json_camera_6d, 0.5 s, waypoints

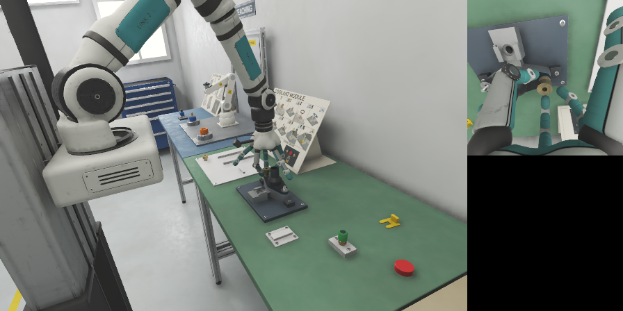R 118 48 970, 11 91 40, 63 -37 68, 45, tips 0 -31 147, 113 -36 129, 18 25 147, -18 25 146, -112 -36 130. Base. Camera 515, -11 -91 -40
{"arm": {"position": [0.118, 0.048, 0.970], "rotation": [-0.771, -0.173, 0.613, 0.627, -0.375, 0.683], "gripper": 0.045, "thumb": [0.000, -0.031, 0.147], "index": [0.113, -0.036, 0.129], "middle": [0.018, 0.025, 0.147], "ring": [-0.018, 0.025, 0.146], "little": [-0.112, -0.036, 0.130]}, "base": [0.000, 0.000, 0.000]}

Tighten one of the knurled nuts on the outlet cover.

{"arm": {"position": [0.118, 0.047, 0.968], "rotation": [-0.943, -0.029, 0.331, 0.313, -0.410, 0.857], "gripper": 0.035, "thumb": [0.000, -0.026, 0.147], "index": [0.112, -0.037, 0.129], "middle": [0.015, 0.021, 0.147], "ring": [-0.016, 0.021, 0.146], "little": [-0.113, -0.037, 0.128]}, "base": [0.000, 0.000, 0.000]}
